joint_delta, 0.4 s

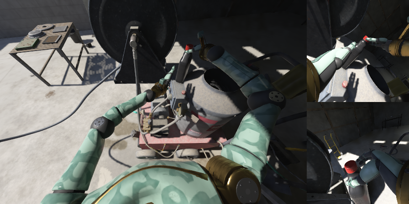R joints 118 55 69 73 58 44 -58, 602 -353 1058, 79 35 -50, 41 -91 0, 61, tips 13 2 104, 18 77 106, 3 76 105. L joints 82 -13 88 51 -2 4 -1, 475 -259 987, -13 -99 -6, -99 13 8, 25, tips 47 -87 62, 22 -121 81, 3 -129 86. Torso joints 610. Head -14 54. Camera 128 -23 1340, 56 -14 -82, -25 -97 0

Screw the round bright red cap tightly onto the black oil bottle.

R475439498401518477486494t500502500i500498500m500498500 L500500500501500501500501t501500500i500499499m500500500
